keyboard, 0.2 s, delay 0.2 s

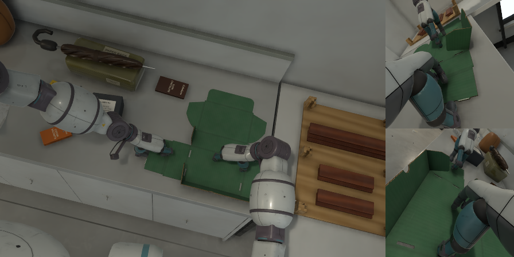R 266 1320 472, 0 100 1, -93 0 36, 61, tips 20 2 153, 21 113 154, 8 54 93. L -27 1340 509, 10 99 0, -99 10 -2, 30, tips 24 -23 133, 25 -92 135, 9 -54 93. Base. Camera 1342, 8 90 42, 100 -9 0

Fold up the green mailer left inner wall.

R> a1 x17 L> d2
